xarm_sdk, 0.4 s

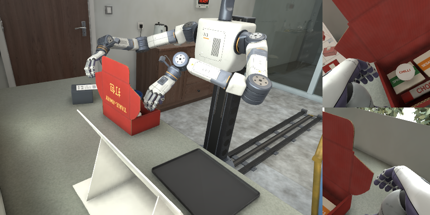R 688 -246 980, 10 49 -87, 92 28 26, 65, tips 15 7 124, 21 86 125, 4 86 125, -13 87 122, -27 89 109. L 587 94 929, 1 -16 -99, -100 -6 0, 64, tips 15 -7 124, 21 -86 125, 4 -86 126, -12 -87 122, -27 -89 109. Base. Camera 1162 823 1366, -58 -69 -44, -78 62 6
right.set_servo_cartesian([687.7, -246.3, 979.6, 163.1, -25.1, 114.1])
right.set_gripper_position(572)
right.move_thumb(15.3, 6.6, 124.4)
right.move_index(21.2, 86.0, 125.1)
right.move_middle(4.0, 86.4, 125.0)
right.move_ring(-12.6, 86.5, 121.7)
right.move_little(-27.1, 88.5, 109.1)
left.set_servo_cartesian([586.8, 93.7, 929.0, -179.9, -9.2, -86.8])
left.set_gripper_position(568)
left.move_thumb(15.4, -7.3, 124.3)
left.move_index(21.1, -86.4, 125.4)
left.move_middle(3.8, -86.4, 125.6)
left.move_ring(-12.5, -86.6, 121.5)
left.move_little(-27.1, -89.0, 108.8)
base.move(0.0, 0.0, 0.0)

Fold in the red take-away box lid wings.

right.set_servo_cartesian([706.2, -238.2, 992.4, 170.4, -32.1, 105.1])
right.move_index(20.5, 86.5, 125.2)
right.move_middle(4.0, 86.3, 124.9)
right.move_ring(-12.7, 86.7, 121.7)
right.move_little(-27.0, 88.7, 109.1)
left.set_servo_cartesian([612.6, 175.3, 961.0, -179.9, -24.2, -86.8])
left.set_gripper_position(571)
left.move_thumb(15.4, -7.4, 124.3)
left.move_index(21.1, -87.3, 125.3)
left.move_middle(3.8, -87.3, 125.6)
left.move_ring(-12.4, -86.0, 121.3)
base.move(-0.1, 0.1, 0.0)
